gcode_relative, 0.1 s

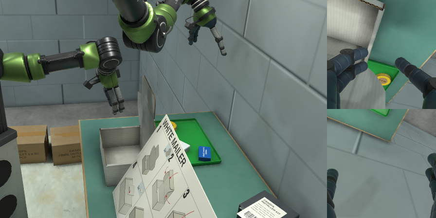R 722 -234 1161, 30 -9 -95, 32 95 1, 126, tips 0 -75 146, 12 74 147, -12 74 147. L 432 -27 976, 14 -13 -98, 56 83 -3, 39, tips 0 29 145, 12 -28 147, -12 -28 147. Base. Camera -507 -685 1585, 79 39 -47, 47 -88 6

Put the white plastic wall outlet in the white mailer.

T1 G91 G1 X0.6 Y-0.1 Z-0.4
T2 G91 G1 X0.5 Y-0.6 Z-1.5 A0.1 B0.1 C-0.5 S38.9
T2 M100 (index) 0.0 1.4 -0.1
T2 M100 (middle) 0.0 1.3 -0.1
